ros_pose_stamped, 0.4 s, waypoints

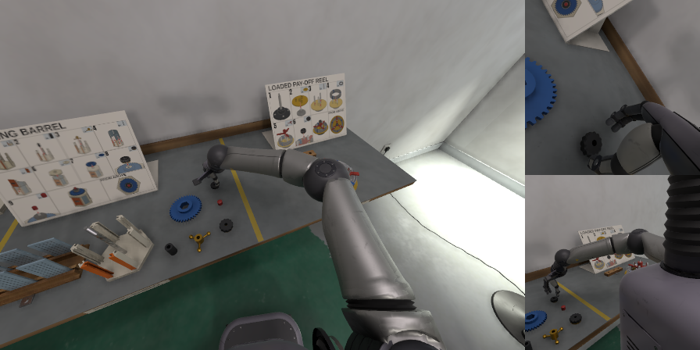R 598 124 46, 0 0 -100, 87 50 0, 45, tips 12 11 104, 20 68 105, 5 68 105, -8 34 55. Base. Head -7 47. Camera 130 -10 551, 68 -8 -73, -12 -99 0
pose: {position: {x: 0.5975, y: 0.1243, z: 0.0457}, orientation: {x: 0.501, y: 0.866, z: 0.000, w: 0.000}}
gripper: {position: 0.0447}
thumb: {thumb_x: 0.0123, thumb_y: 0.0107, thumb_z: 0.1043}
index: {index_x: 0.0203, index_y: 0.0678, index_z: 0.1052}
middle: {middle_x: 0.0055, middle_y: 0.0682, middle_z: 0.1054}
ring: {ring_x: -0.0084, ring_y: 0.0338, ring_z: 0.0552}
base: {forward: 0.0000, left: 0.0000, turn_left: 0.000}
head: {pan: -0.120, tilt: 0.820}

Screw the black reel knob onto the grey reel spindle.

pose: {position: {x: 0.5964, y: 0.1239, z: 0.0182}, orientation: {x: 0.504, y: 0.864, z: 0.002, w: 0.000}}
gripper: {position: 0.0340}
thumb: {thumb_x: 0.0123, thumb_y: 0.0162, thumb_z: 0.1043}
index: {index_x: 0.0203, index_y: 0.0633, index_z: 0.1052}
middle: {middle_x: 0.0055, middle_y: 0.0637, middle_z: 0.1054}
ring: {ring_x: -0.0083, ring_y: 0.0338, ring_z: 0.0553}
base: {forward: 0.0000, left: 0.0002, turn_left: 0.000}
